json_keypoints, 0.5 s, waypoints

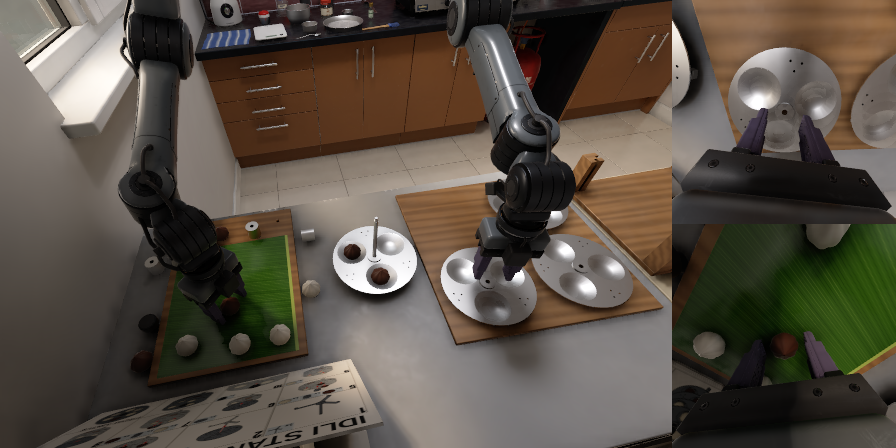R 401 -321 30, 0 0 -100, -78 63 0, 54. L 470 186 64, 0 0 -100, 29 96 0, 45. Base. Camera 755 -148 587, -67 10 -74, 20 98 -5
{"right": {"points": [401.6, -321.1, 149.6, 430.3, -344.2, 29.5, 372.6, -297.3, 29.7]}, "left": {"points": [470.0, 185.7, 183.6, 479.4, 216.6, 63.6, 460.8, 154.4, 63.7]}, "base": [0.0, 0.0, 0.000]}

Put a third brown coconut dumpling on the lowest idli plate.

{"right": {"points": [401.3, -321.1, 149.6, 421.0, -336.9, 29.5, 381.2, -304.6, 29.6]}, "left": {"points": [469.9, 185.8, 183.6, 479.3, 216.7, 63.5, 460.7, 154.4, 63.7]}, "base": [0.2, 0.0, 0.000]}
